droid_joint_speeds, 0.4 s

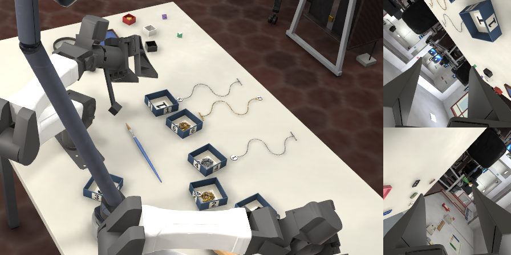R joints -28 -59 155 29 60 21, 279 -305 120, 86 11 -50, 22 80 55, 75. L joints -30 -73 160 30 61 28, 268 305 126, 92 -3 -39, -23 76 -61, 75. Camera -463 -737 1088, 50 56 -66, 80 -59 10

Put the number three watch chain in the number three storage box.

[0.00, 0.00, 0.00, 0.00, 0.00, 0.00, 0.00, 0.03, 0.04, -0.01, 0.01, 0.01, -0.04, 0.49]
